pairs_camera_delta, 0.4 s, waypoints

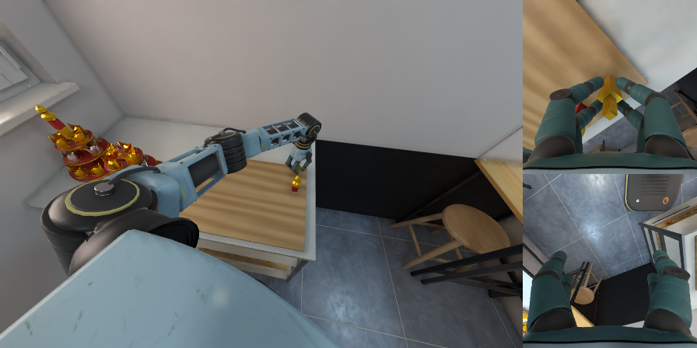R 443 277 207, 0 61 79, -81 -46 36, 112, tips 19 -66 131, 19 66 131, -19 66 131, -19 -66 131. L 157 -27 762, 0 62 79, 83 -44 34, 15, tips 18 15 131, 19 -16 131, -19 -15 131, -19 15 131. Base. Head 36 52. Camera 1395, 0 -61 -79

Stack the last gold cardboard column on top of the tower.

R: position x=+0 y=+0 z=+0 rotation rx=+0.0 ry=+0.1 rz=+0.0 thumb thumb_x=+0 thumb_y=+0 thumb_z=+0 index index_x=+0 index_y=+0 index_z=+0 middle middle_x=+0 middle_y=+0 middle_z=+0 ring ring_x=+0 ring_y=+0 ring_z=+0 | L: position x=+0 y=+0 z=+0 grip=-11 thumb thumb_x=+0 thumb_y=-6 thumb_z=+0 index index_x=+0 index_y=+5 index_z=+0 middle middle_x=+0 middle_y=+4 middle_z=+0 ring ring_x=+0 ring_y=-4 ring_z=+0 | base forward=+0 left=+0 turn_left=+0.0 | head pan=-0.1 tilt=+0.0
